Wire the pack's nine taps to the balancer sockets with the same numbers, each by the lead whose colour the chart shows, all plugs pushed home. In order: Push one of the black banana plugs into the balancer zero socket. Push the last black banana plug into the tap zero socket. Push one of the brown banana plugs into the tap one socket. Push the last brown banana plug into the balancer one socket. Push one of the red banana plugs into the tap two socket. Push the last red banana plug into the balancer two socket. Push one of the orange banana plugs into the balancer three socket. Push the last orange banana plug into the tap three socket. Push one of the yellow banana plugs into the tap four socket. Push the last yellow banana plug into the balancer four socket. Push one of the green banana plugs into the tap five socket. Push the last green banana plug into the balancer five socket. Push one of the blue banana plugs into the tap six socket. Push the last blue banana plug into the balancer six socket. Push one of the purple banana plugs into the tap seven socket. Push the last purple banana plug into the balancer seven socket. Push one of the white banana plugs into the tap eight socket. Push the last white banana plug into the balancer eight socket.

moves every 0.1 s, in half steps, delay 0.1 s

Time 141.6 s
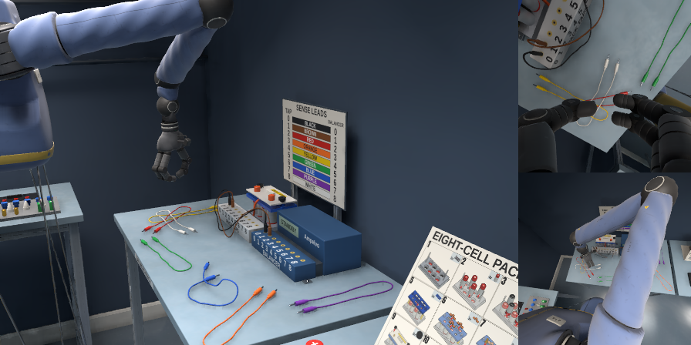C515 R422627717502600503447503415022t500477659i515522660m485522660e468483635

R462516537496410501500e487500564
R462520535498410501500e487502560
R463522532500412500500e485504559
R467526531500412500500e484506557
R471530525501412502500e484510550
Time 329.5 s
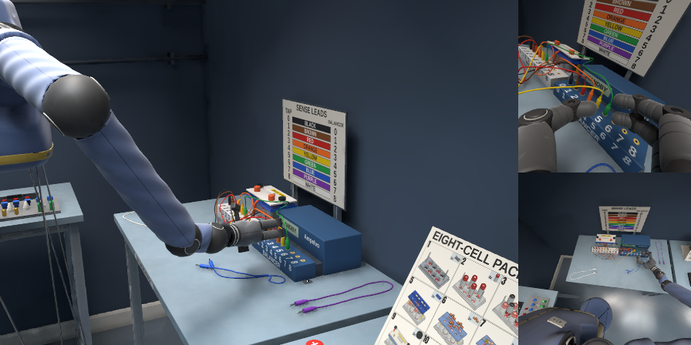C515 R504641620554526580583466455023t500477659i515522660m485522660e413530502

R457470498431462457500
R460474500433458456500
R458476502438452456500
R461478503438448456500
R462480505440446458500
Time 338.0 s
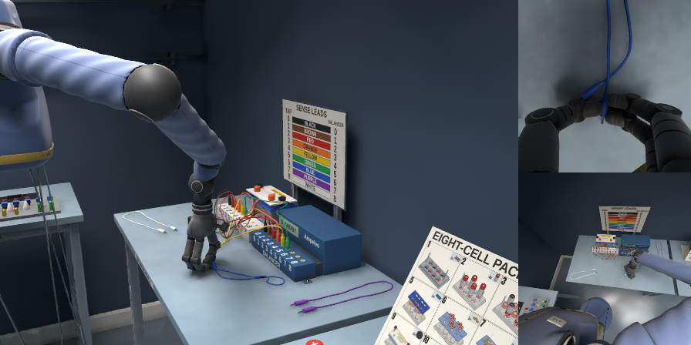C515 R456673626497600501452500412006t500484659i515513660m485512661e444531534

Rt500495500i500505500m500506500
Ri500505500m500506500
Ri500503500m500504500
hold
hold
hold
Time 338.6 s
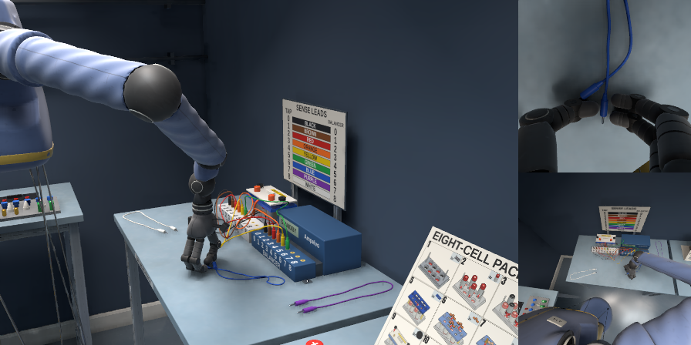C515 R456673626497600501452500412017t500480659i515519660m485519661e444531534

hold
R498496501m500500499
R504498499
R507498495
R509498495
R507496495
hold
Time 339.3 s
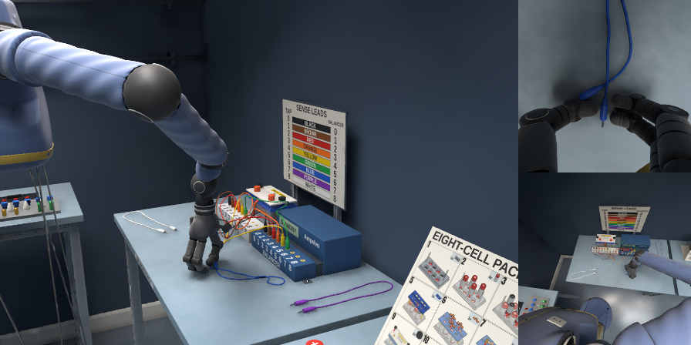C515 R458673625497600501452499412017t500479659i515519660m485519660e444530534

hold
Rt500501500i500499500
R498498501t500505500i500495500m500495500
R500498500t500505500
R500498500t500505500i500495500
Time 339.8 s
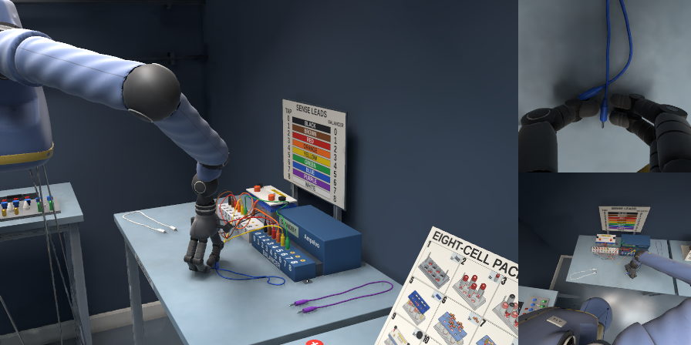C515 R459673625497600501452499412013t500482659i515516660m485517660e444530533

Rt500504500i500495500m500495500
Rt500503500i500495500m500495500
Rt500501500i500495500m500499500
Rt500499499i500494499m500501500
Rt500501499i500498499m500499500
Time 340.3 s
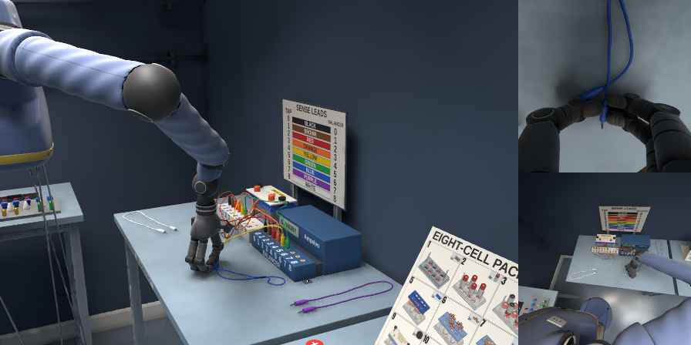C515 R459673625497600501452500412004t500485659i515511661m485513660e444530533

Rt500504498i500497498m500496499
hold
hold
hold
hold
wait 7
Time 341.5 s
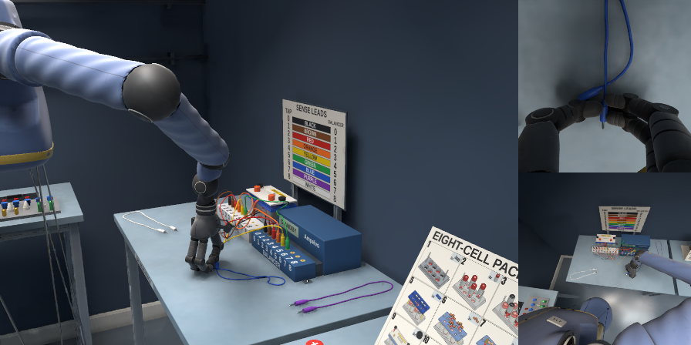C515 R459673625497600501452500412003t500485659i515509660m485512661e444530533

hold
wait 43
R496466508
R497434514500504500500
R495410527500522500500
R493404539498544501500t500505498i500497498m500496498e509470507
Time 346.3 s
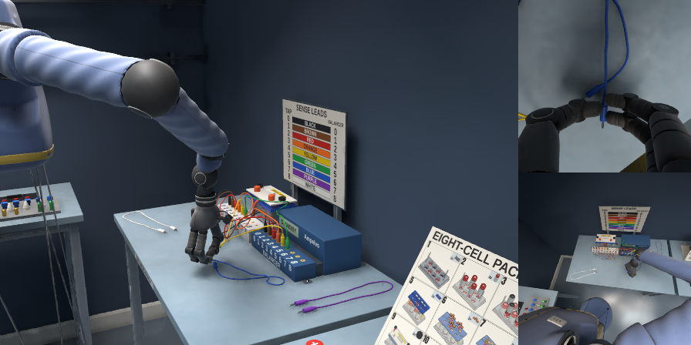C515 R459665626497600501450500414003t500485659i515509660m485512661e443528532

R497402556498562501500e521466522
R498406566499572503500t500506497i500496498m500495498
R500416566503580501500
R503428561508584499500t500507496i500495497m500494497
R502442554515586499500
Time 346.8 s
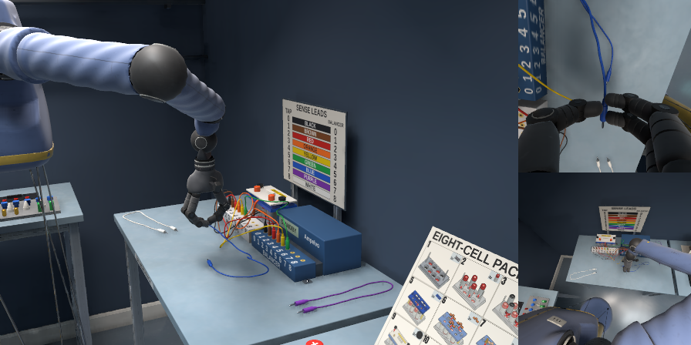C515 R459641641499600505409501458003t500486659i515509661m485512661e447521537

R503452550519586500500e488496483
R504460547522586501500t500508495i500493496m500493496e484494474
R505464545527586503500
R505470543530584506500t500509495m500492496
R506474540532582508500
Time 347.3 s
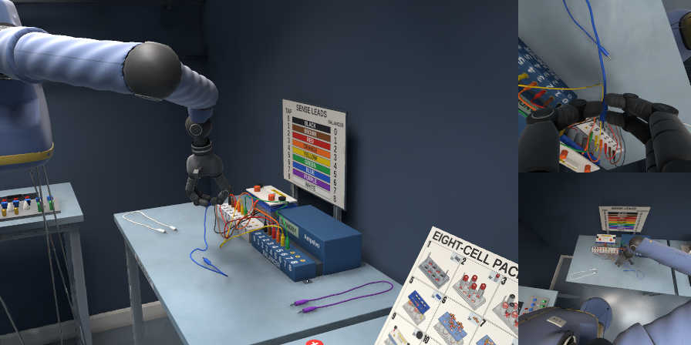C515 R461631654508597522406500535003t500486659i515509661m485512661e445519533

R507476538534580511500t500510494i500492496m500491496
R506478536537580514500e462512454
R508482535540578517500t500511493i500491495m500490495e460510455
R506484534543576521500e457512450
R508488533547572524500t500512492i500490494m500489494
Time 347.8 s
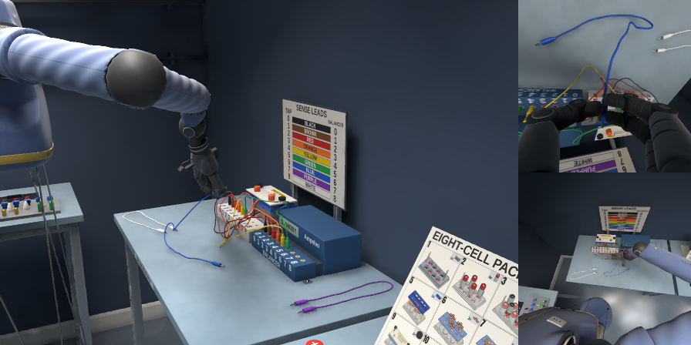C515 R464625664519589541454471584002t500486659i515509661m485512661e438522525

R509490531547570526500
R508492529549568529500t500513492
R508492529551566531500
R508496529555562534500t500514491i500489493m500488493
R508498527556560537500
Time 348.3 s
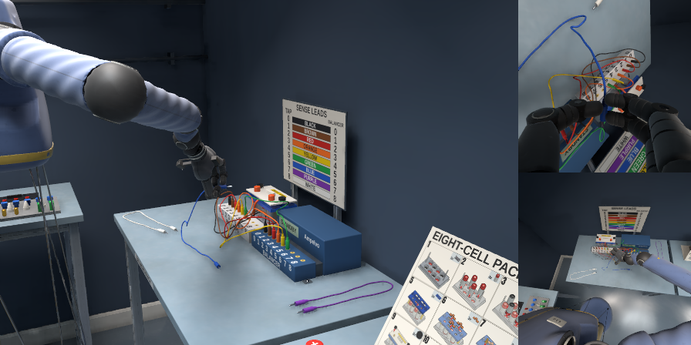C515 R467623673530573561519433572002t500486659i515509661m485512661e430528516

R511500526559556540500t500515490i500488493m500487493e471526478
R511504526560552542500e478528485
R511506524562548544500e481534490
R509508524563544545500
R510512522564540547500
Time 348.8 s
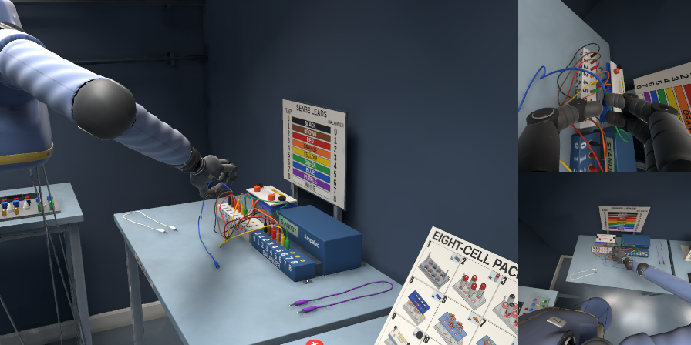C515 R471624680539551577570429512002t500486660i515509661m485512661e425536513

R511514524564536549500
R510518522567532550500
R511522524569526550500e502572529
R518538527569520543500e506592547
R525556534566514536500e506614564
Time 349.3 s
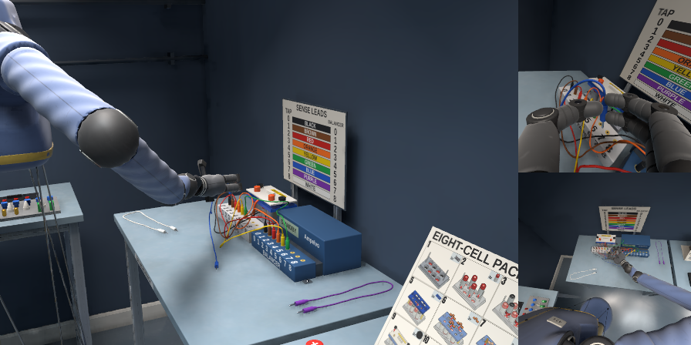C515 R476629687545519587589483457002t500486659i515509661m485512661e425555520

R529578534544508522500e507606568
R535584532519504506500e510582564
R545564531
R551536529
R538510518
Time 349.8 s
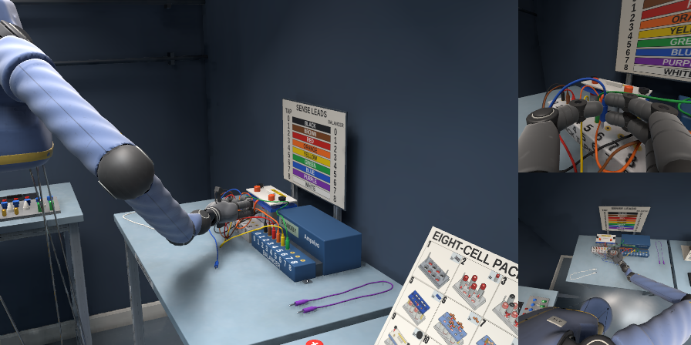C515 R487645695547505588588500453002t500486659i515509661m485512661e428574535

R515500507
hold
hold
R494506502
R495516504
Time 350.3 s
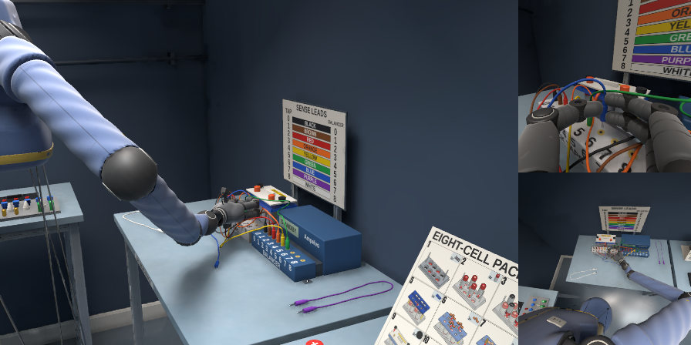C515 R489646696548505588588500452002t500486659i515509661m485512661e428575536

R496518508
R501512508
R499508509
R501506508
R501504508
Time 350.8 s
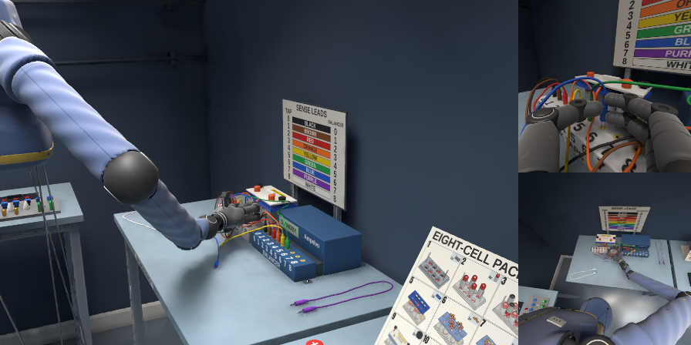C515 R489650698547505588588500452002t500486659i515509661m485512661e428577538

R501504508e506504511
R501504508e506502511
R501504508e503504509
R500506506501500502500
R499508503
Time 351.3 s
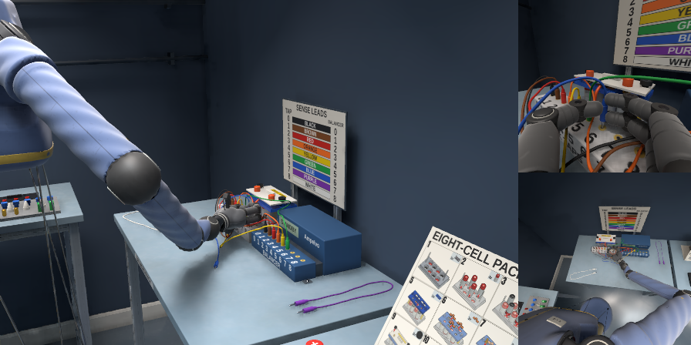C515 R490652699548506588588500452002t500486659i515509661m485512661e429578541

hold
hold
hold
R496506501t500517489i500487491m500486492
R496512499
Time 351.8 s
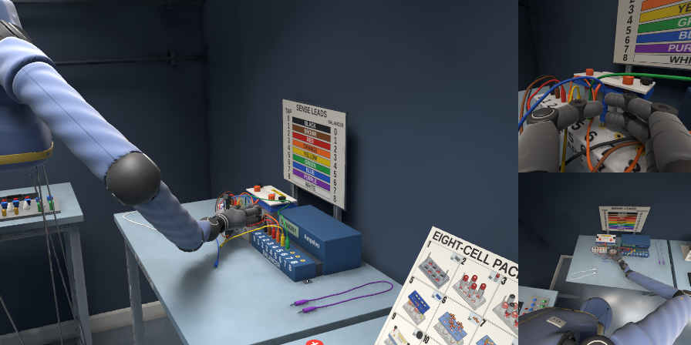C515 R490652699548506588588500452002t500486659i515509661m485512661e429579541

R496516499
R496516501
R496518501
R496522501
R496526501
